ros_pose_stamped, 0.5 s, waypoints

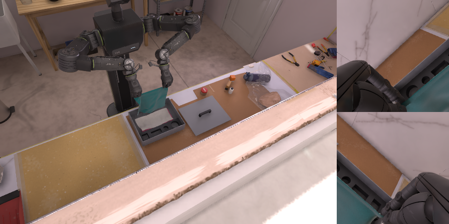R 475 -80 278, 0 3 -100, 100 -3 0, 0, tips 12 37 105, 19 41 105, 5 36 105, -11 38 102, -24 40 92. L 488 95 278, 0 -4 -100, -99 10 0, 0, tips 14 -30 106, 19 -42 105, 2 -38 106, -11 -38 102, -24 -40 92. Base. Camera 1197 -383 1248, -45 34 -83, 52 85 7
right_pose: {position: {x: 0.4755, y: -0.0798, z: 0.2782}, orientation: {x: -0.718, y: -0.695, z: -0.012, w: 0.011}}
right_gripper: {position: 0.0000}
right_thumb: {thumb_x: 0.0121, thumb_y: 0.0369, thumb_z: 0.1051}
right_index: {index_x: 0.0193, index_y: 0.0412, index_z: 0.1052}
right_middle: {middle_x: 0.0046, middle_y: 0.0362, middle_z: 0.1046}
right_ring: {ring_x: -0.0108, ring_y: 0.0383, ring_z: 0.1021}
right_little: {little_x: -0.0235, little_y: 0.0395, little_z: 0.0918}
left_pose: {position: {x: 0.4877, y: 0.0946, z: 0.2781}, orientation: {x: 0.670, y: -0.742, z: 0.013, w: 0.014}}
left_gripper: {position: 0.0000}
left_thumb: {thumb_x: 0.0143, thumb_y: -0.0301, thumb_z: 0.1057}
left_index: {index_x: 0.0189, index_y: -0.0417, index_z: 0.1054}
left_middle: {middle_x: 0.0025, middle_y: -0.0385, middle_z: 0.1056}
left_ring: {ring_x: -0.0110, ring_y: -0.0380, ring_z: 0.1018}
left_little: {little_x: -0.0235, little_y: -0.0401, little_z: 0.0919}
base: {forward: 0.0000, left: 0.0000, turn_left: 0.000}

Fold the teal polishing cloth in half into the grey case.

right_pose: {position: {x: 0.4758, y: -0.0802, z: 0.2780}, orientation: {x: -0.718, y: -0.696, z: -0.015, w: 0.013}}
right_thumb: {thumb_x: 0.0143, thumb_y: 0.0549, thumb_z: 0.0978}
right_index: {index_x: 0.0165, index_y: 0.0309, index_z: 0.1007}
right_middle: {middle_x: 0.0040, middle_y: 0.0325, middle_z: 0.1025}
right_ring: {ring_x: -0.0108, ring_y: 0.0391, ring_z: 0.1021}
right_little: {little_x: -0.0235, little_y: 0.0402, little_z: 0.0918}
left_pose: {position: {x: 0.4879, y: 0.0951, z: 0.2776}, orientation: {x: 0.670, y: -0.743, z: 0.011, w: 0.013}}
left_thumb: {thumb_x: 0.0146, thumb_y: -0.0513, thumb_z: 0.0977}
left_index: {index_x: 0.0163, index_y: -0.0302, index_z: 0.1006}
left_middle: {middle_x: 0.0038, middle_y: -0.0329, middle_z: 0.1019}
left_ring: {ring_x: -0.0109, ring_y: -0.0383, ring_z: 0.1022}
left_little: {little_x: -0.0234, little_y: -0.0408, little_z: 0.0919}
